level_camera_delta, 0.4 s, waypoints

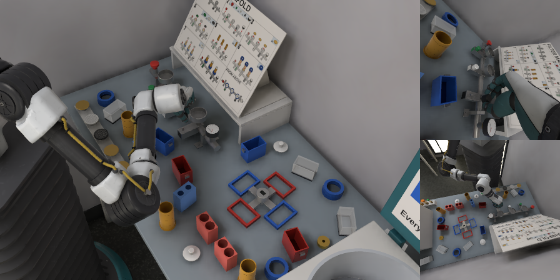R -76 1057 1056, 29 95 11, -16 -6 99, 14, tips 15 32 124, 23 62 125, 6 60 125, -10 43 56, -22 41 51. Base. Camera 1186, 0 74 67, 100 0 0

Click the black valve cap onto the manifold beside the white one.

R492520511500465500486t499512497i499494498m500494497r500500500l501499501 B500500500
